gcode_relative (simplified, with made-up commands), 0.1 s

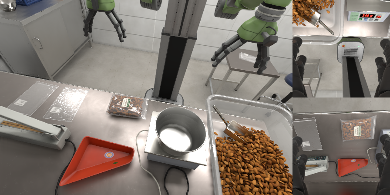R 544 -329 378, 0 0 -100, 0 100 0, 126, tips 18 -74 147, 18 74 147, -18 74 147, -18 -74 147. L 612 172 378, 0 0 -100, 0 -100 0, 126, tips 18 74 147, 18 -74 147, -18 -74 147, -18 74 147. Camera 1091 -74 653, -67 -8 -74, -19 98 7

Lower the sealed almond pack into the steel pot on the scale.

T1 G91 G1 X-0.7 Y0.0 Z-11.4
T2 G91 G1 X0.7 Y-0.3 Z-11.5
